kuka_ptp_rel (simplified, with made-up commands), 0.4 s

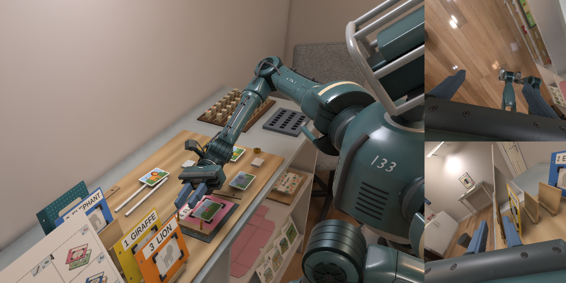R joints 100 86 -134 122 48 21 -139, 429 -222 140, 64 75 -16, 68 -65 -35, 30. L joints 140 67 -123 109 -69 97 -142, 393 339 266, 0 0 -100, 0 -100 0, 110. Torso joints 356. Base. Camera 633 662 827, -25 -83 -49, -96 28 2

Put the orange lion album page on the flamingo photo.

R: PTP_REL {A1 -2.41, A2 -3.48, A3 0.96, A4 -1.31, A5 7.89, A6 1.42, A7 -7.06}
L: PTP_REL {A1 0.04, A2 -0.01, A3 0.03, A4 -0.01, A5 0.04, A6 0.06, A7 0.01}
